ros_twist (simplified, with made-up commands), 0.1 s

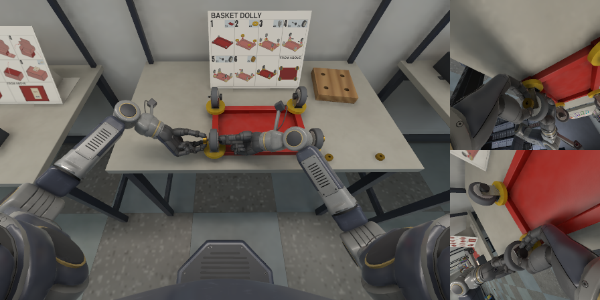R 475 8 87, -2 100 0, 50 0 -87, 19, tips 15 29 124, 24 62 125, 6 64 125, -10 41 56, -22 42 51. L 473 77 84, -1 -100 0, 17 0 98, 20, tips 15 -28 125, 24 -62 125, 7 -63 125, -10 -43 56, -22 -42 51. Base. Head 0 57. Camera 103 0 598, 54 0 -84, 0 -100 0

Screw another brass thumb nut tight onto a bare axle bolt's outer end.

right_twist: {linear: {x: 0.000, y: 0.000, z: 0.000}, angular: {x: 0.00, y: 0.00, z: 0.00}}
right_gripper: {position: 0.004}
right_thumb: {thumb_x: 0.000, thumb_y: 0.000, thumb_z: 0.000}
right_index: {index_x: 0.000, index_y: 0.000, index_z: 0.000}
right_middle: {middle_x: 0.000, middle_y: 0.000, middle_z: 0.000}
right_ring: {ring_x: 0.000, ring_y: 0.000, ring_z: 0.000}
right_little: {little_x: 0.000, little_y: 0.000, little_z: 0.000}
left_twist: {linear: {x: -0.001, y: -0.017, z: -0.001}, angular: {x: 0.00, y: 0.00, z: 0.00}}
left_gripper: {position: 0.005}
left_thumb: {thumb_x: 0.000, thumb_y: -0.011, thumb_z: -0.002}
left_index: {index_x: 0.000, index_y: 0.000, index_z: 0.000}
left_middle: {middle_x: 0.000, middle_y: 0.000, middle_z: 0.000}
left_ring: {ring_x: 0.000, ring_y: 0.000, ring_z: 0.000}
left_little: {little_x: 0.000, little_y: 0.000, little_z: 0.000}
cmd_vel: {linear: {x: 0.000, y: 0.000}, angular: {z: 0.00}}
head: {pan: 0.00, tilt: 0.00}
